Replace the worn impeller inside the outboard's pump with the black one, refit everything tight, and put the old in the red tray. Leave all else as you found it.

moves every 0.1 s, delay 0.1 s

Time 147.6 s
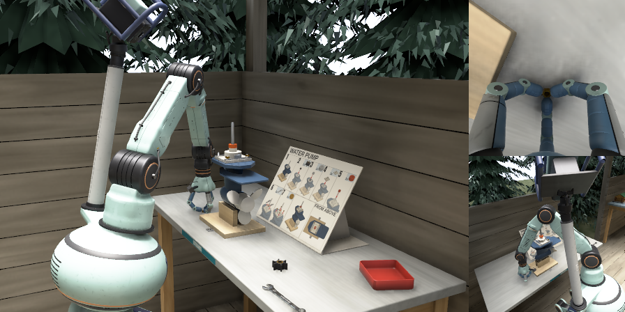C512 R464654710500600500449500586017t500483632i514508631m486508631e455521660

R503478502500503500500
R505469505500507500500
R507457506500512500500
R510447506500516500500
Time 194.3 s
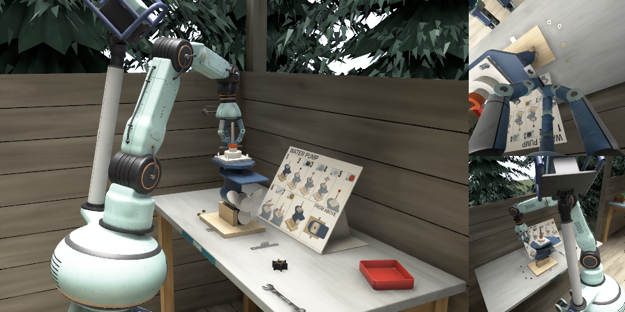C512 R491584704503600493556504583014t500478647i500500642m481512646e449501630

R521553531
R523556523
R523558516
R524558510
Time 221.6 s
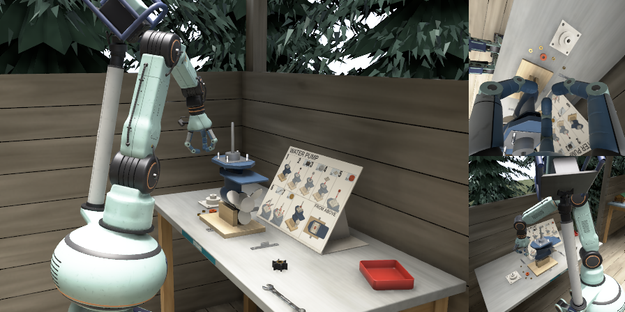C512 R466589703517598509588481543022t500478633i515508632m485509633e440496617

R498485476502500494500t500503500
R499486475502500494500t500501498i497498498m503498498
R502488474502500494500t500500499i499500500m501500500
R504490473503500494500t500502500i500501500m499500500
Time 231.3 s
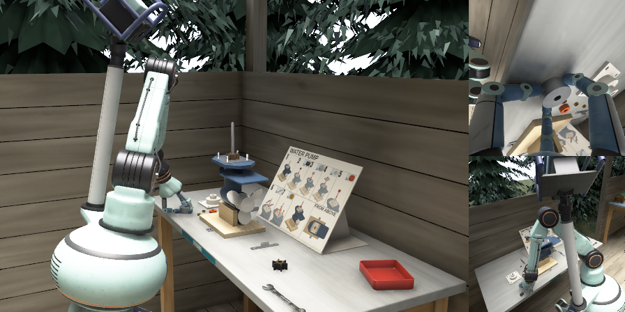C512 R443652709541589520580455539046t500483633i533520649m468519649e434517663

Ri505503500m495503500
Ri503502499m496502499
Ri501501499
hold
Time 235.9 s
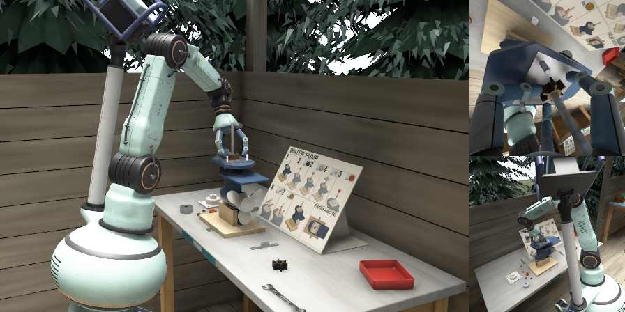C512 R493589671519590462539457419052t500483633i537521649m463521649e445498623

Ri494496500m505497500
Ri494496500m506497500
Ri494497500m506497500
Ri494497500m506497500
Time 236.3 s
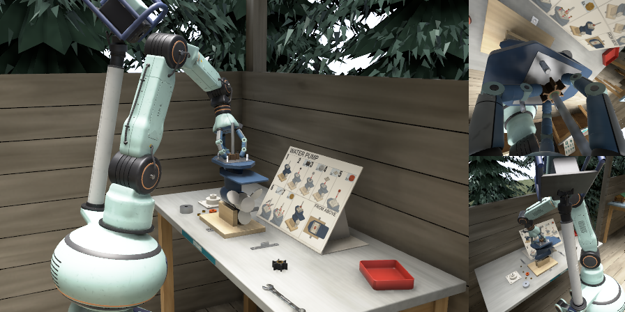C512 R493589671519590462539457419042t500483632i530517649m469518649e445498623

Ri494497499m506496499
Ri494496499m506496499
Ri494496499m506496499
Ri494497499m506497500
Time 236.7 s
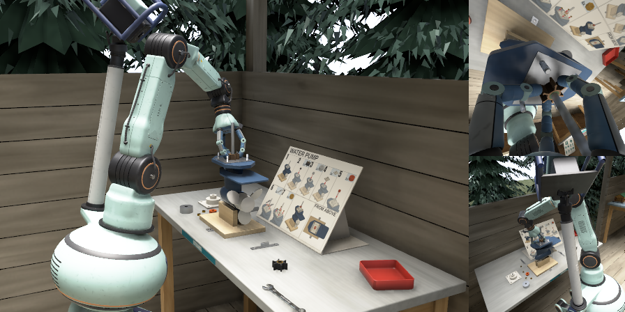C512 R493589671519590462539457419031t500483633i523513649m476513649e445498623

Ri493497499m506498500
Ri493498498m506499499
Ri492499498m507499498
Ri492499498m505499499
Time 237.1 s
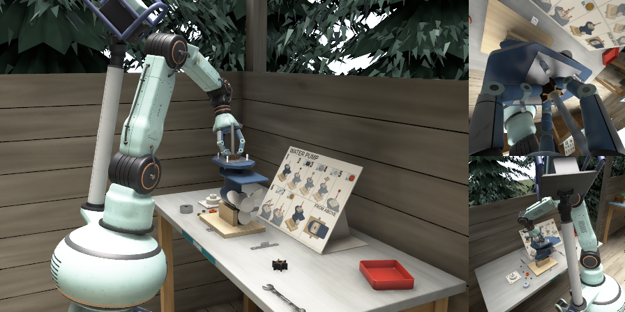C512 R493589671519590462539457419025t500483633i519510648m480511648e445498623

R500499500m504500500
R500493500
R500485500m504501499
R500475500i493500498
R499467500
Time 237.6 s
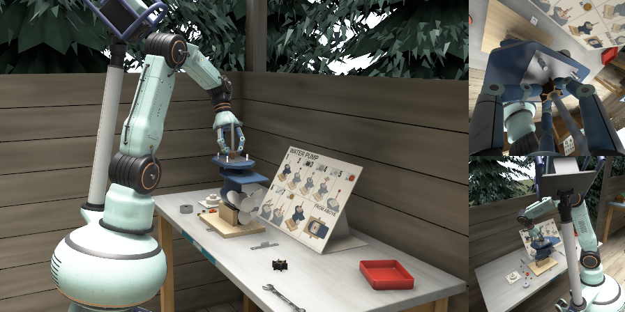C512 R493585671519590462539457419024t500483633i518510648m480511649e445498622

R499463499
R500463499
R500463500
R500462500
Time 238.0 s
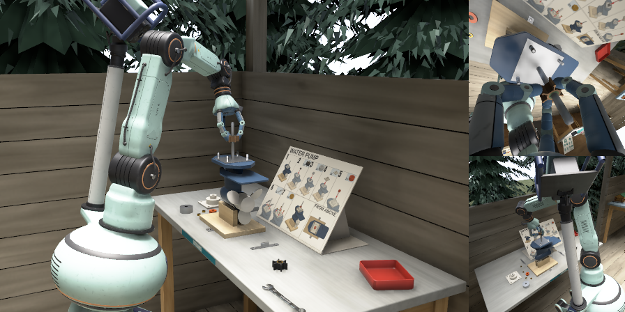C512 R493570671519591462539458418024t500483633i518510648m481511649e443497618

R500463499
R502465497
R515474483500500501500
R529486468502499502500
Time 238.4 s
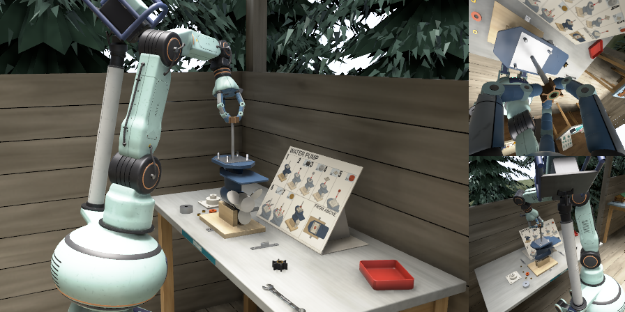C512 R493554671519591462539458418024t500483633i518510648m480512649e442496616

R537501458504498503500
R540513453505497503500
R540523453505497502500
R539528454505498502500
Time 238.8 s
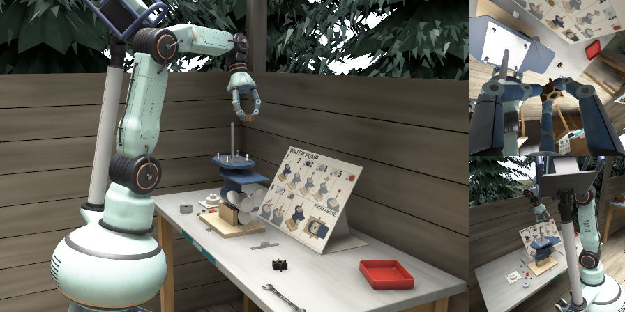C512 R508553654515593468543464417024t500483633i517511648m480512649e439495611

R539532454505498502500
R539534454505497502500
R538535456504497502500
R537536458504498501500
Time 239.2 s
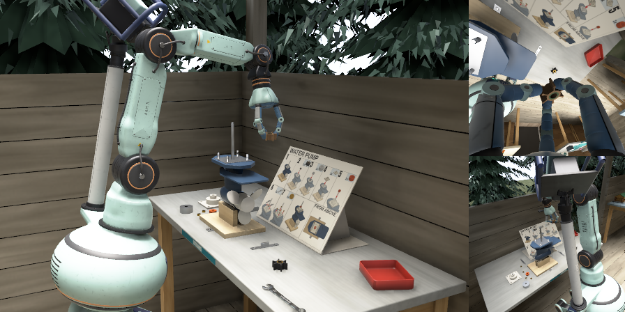C512 R525566634512596476547473416024t500483633i517511648m480512649e440495611

R537537458504498501500
R538538458503498501500
R538538459503498501500
R538539460503498501500
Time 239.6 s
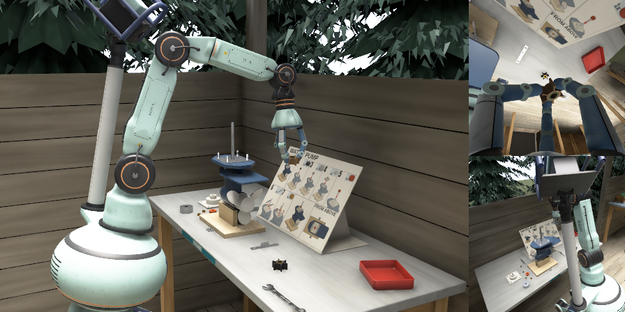C512 R542582616509598482551480416024t500483633i517511648m480512649e453499613

R539540460503498501500
R539540461
R540540461502499500500
R540539462502499500500
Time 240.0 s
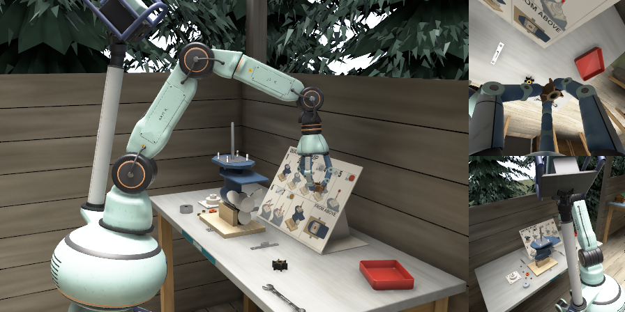C512 R561601597507599487553485417024t500483633i517511648m480512649e477511607

R541540462
R542541463
R542540464500499499500
R542539465
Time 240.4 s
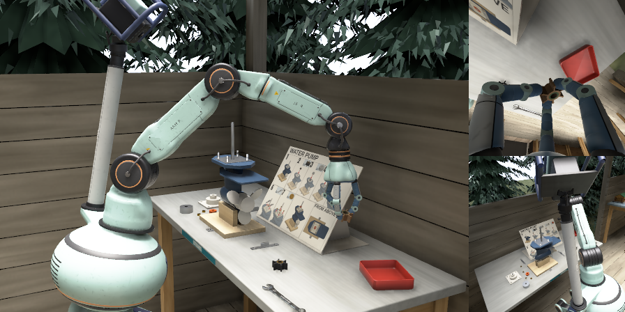C512 R577616582506599489554487417024t500483633i517511648m480512649e491524601

R541537468500500499500
R537534471
R529527478
R520519485
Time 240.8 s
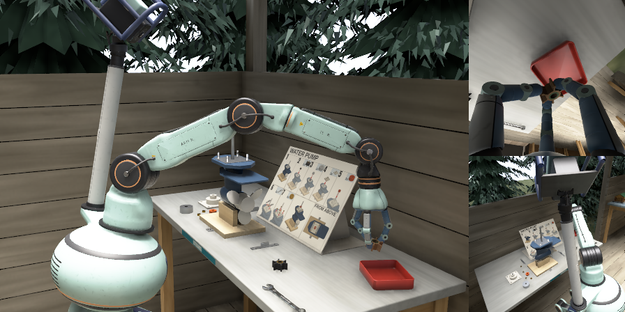C512 R594631568506599489554488417024t500483633i517511648m480512649e507548591

R511510494
hold
hold
R500500500
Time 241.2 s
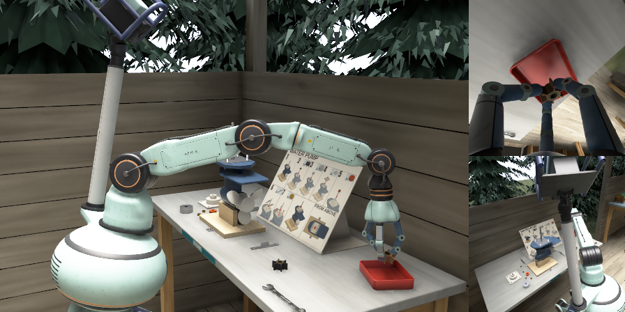C512 R599636564507599489554487417024t500483633i517511648m480512649e511559588

hold
hold
hold
R501509499
R502517499500499500500
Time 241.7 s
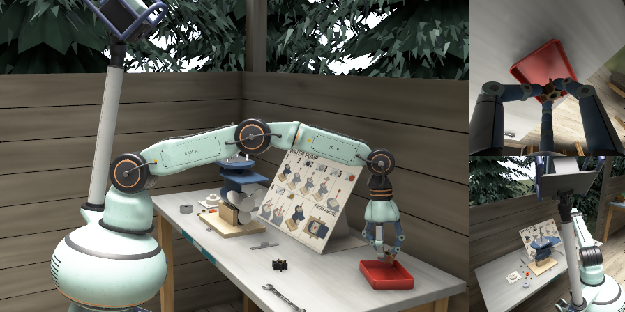C512 R599636564507599489554487417024t500483633i517511648m480512649e511559588

R502522499
R501521500
R500516500
R500510500
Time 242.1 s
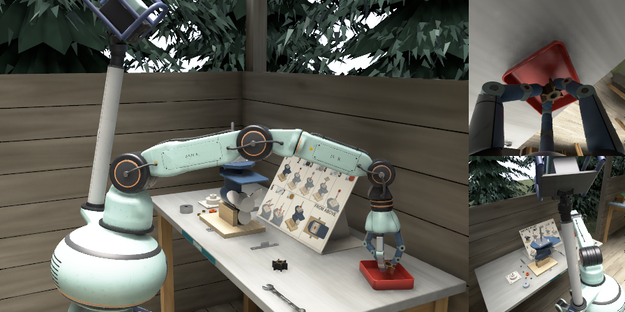C512 R600645564507599489555487417024t500483633i517511648m480512649e512563587

R500505500
hold
hold
hold
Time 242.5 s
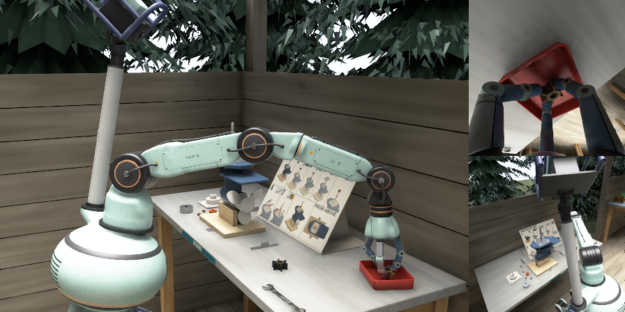C512 R600647564507599489555487417024t500483633i517511648m480512649e512565587

Ri504502500m495503500
Ri504502499m496502499
hold
Ri504502500m495503500
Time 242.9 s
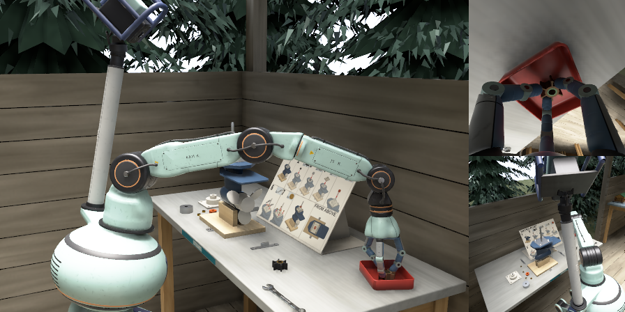C512 R600647564507599489555487417029t500483633i520512647m477514648e512565587

Ri505503500
Ri506503501
Ri505503501
Ri504502500m499500499
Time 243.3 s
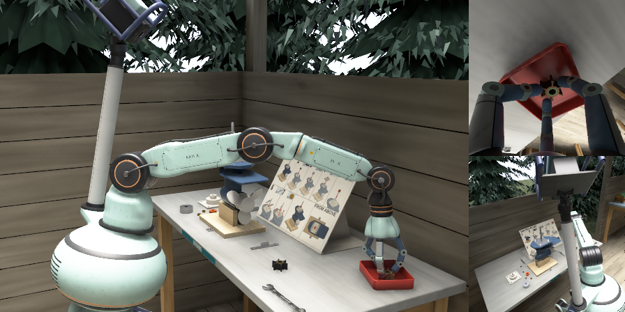C512 R600647564507599489555487417037t500483633i526515648m472516649e512564587

Rm499500499
Ri502501499m499501499
Rm499501499
hold
R500499500
R500493500
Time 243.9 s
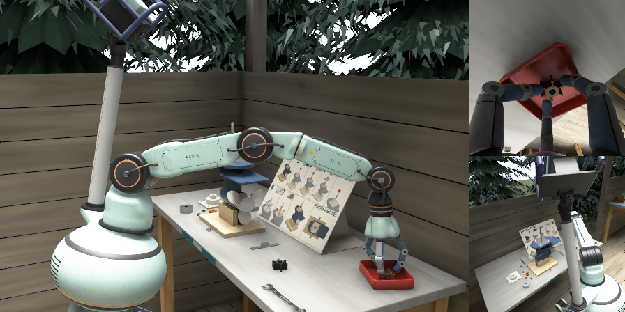C512 R600647564507599489555487417040t500483633i529517647m471517647e512565587

R500487500
R500483500
R498480500499501500500
R489480503496506500500
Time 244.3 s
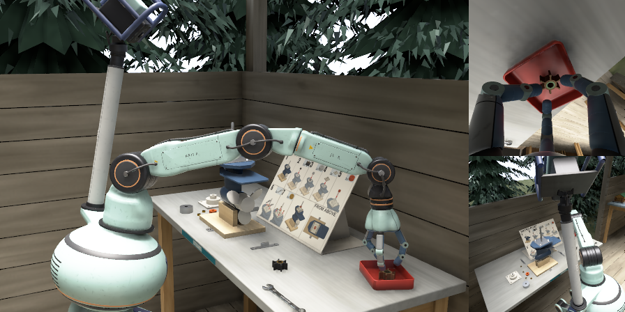C512 R600641564507599489555487417040t500483633i529517647m471517647e512562588

R477481507493512499500
R466486509491516498500
R459492510490516498500
R452497513490515498500
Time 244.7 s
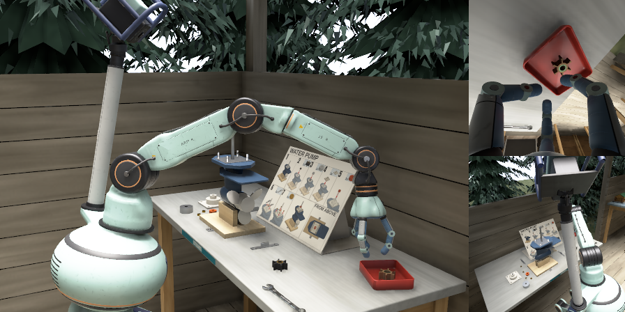C512 R586634567506597475535475410040t500483633i529517647m471517647e503539596

R445500516490515497500
R440504519491514497500
R438508520493512498500
R438511520494509498500
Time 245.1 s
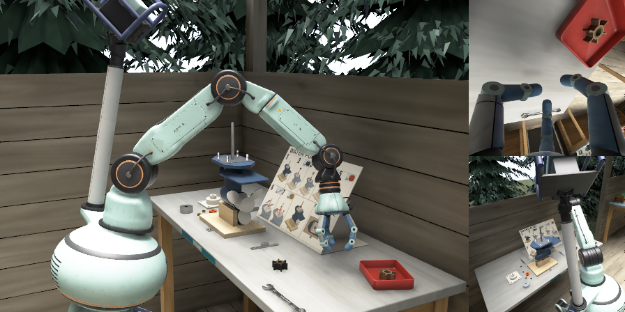C512 R564635573506593463517462409040t500483633i529517647m471517647e493526603

R439512520495506499500
R442512520497504500500
R447512519499503500500
R460509514
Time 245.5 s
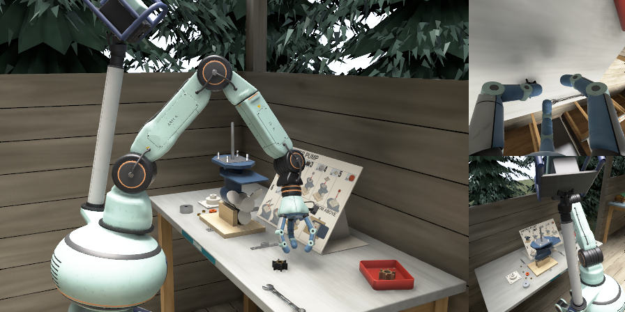C512 R538640581505590457509457410040t500483633i529517647m471517647e482515610

R474506509
R487504505
hold
hold
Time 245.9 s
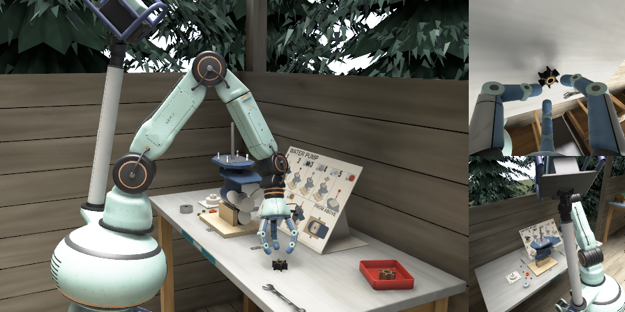C512 R528642585504590457508457410040t500483633i529517647m471517647e478512613

hold
Ri505503500m495503500
hold
Ri505503500m495503500
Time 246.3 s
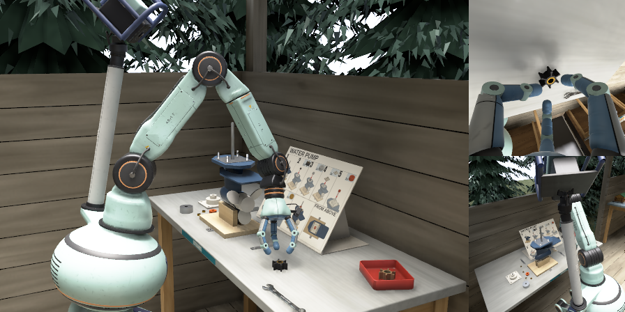C512 R528642585504590457508457410043t500483633i531518647m469518647e478512613

Ri504502499m496502499
hold
hold
Rm499500500
hold
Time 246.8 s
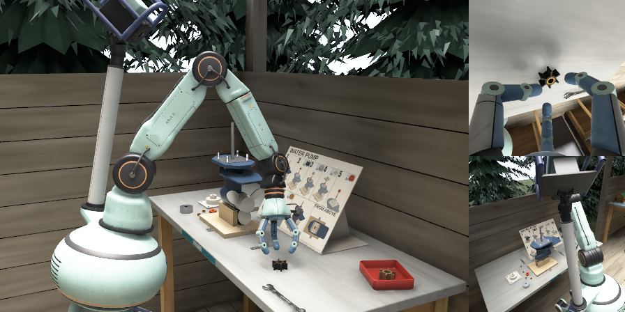C512 R528642585504590457508457410050t500483632i536521646m464521646e478512613

hold
R501506499
R502512497
R502515496
R502514496
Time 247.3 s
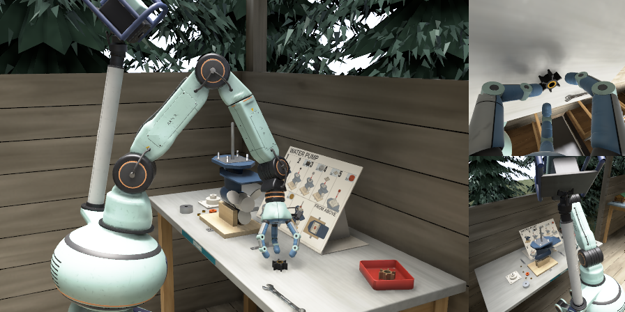C512 R529646584504590457508457410051t500483632i536521646m464521646e480514612

R501512497
R501510497
R500506498
hold
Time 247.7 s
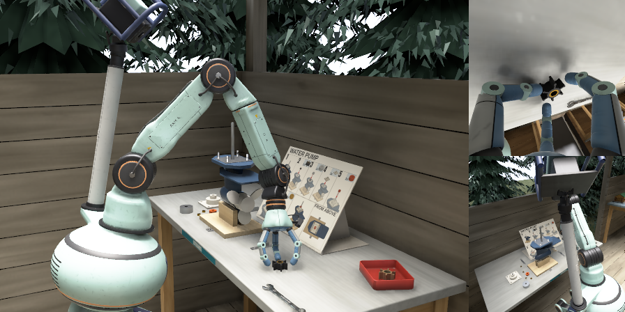C512 R529651582504590457508457410051t500483632i536521646m464521646e484517612

hold
hold
Ri497498501m504498501
hold
Ri497498501m504498501
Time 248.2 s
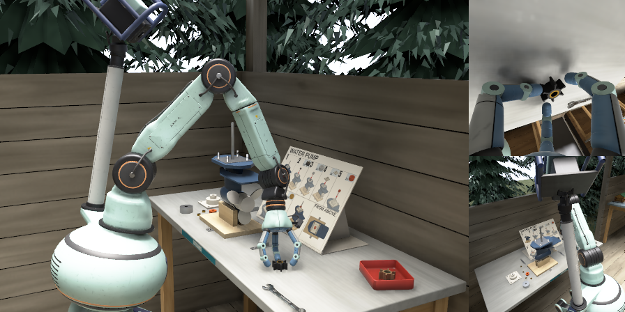C512 R529651582504590457508457410049t500483632i535520647m465520647e485518612

Ri497498501m504498501
Ri497498501
Ri497498501m504498501
Ri497498501
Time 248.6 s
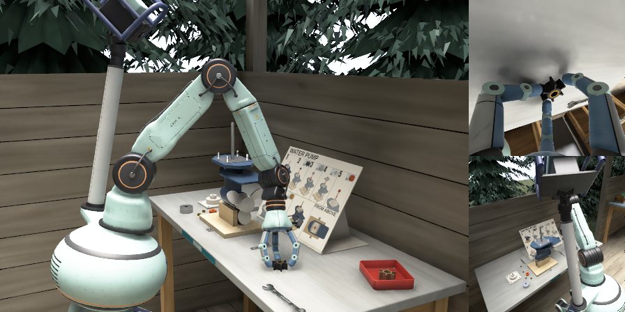C512 R529651582504590457508457410043t500483633i531518648m470518648e485518612

Ri496498501m504498501
Ri495497500m505497500
Ri495497500m505497500
Ri494497500m506497500
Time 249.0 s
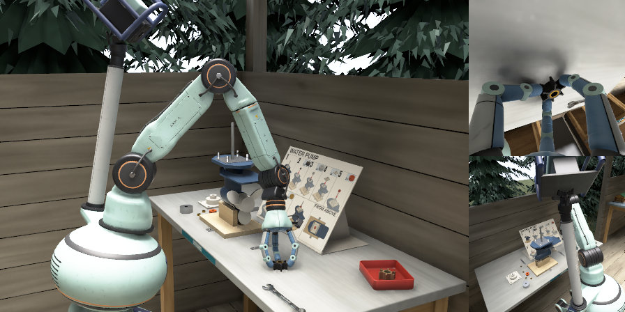C512 R529651582504590457508457410036t500483633i527515649m474515649e485518612

Ri494497499m506497499
Ri494497499m506496499
Ri494496499m506496499
Ri494497499m506496499
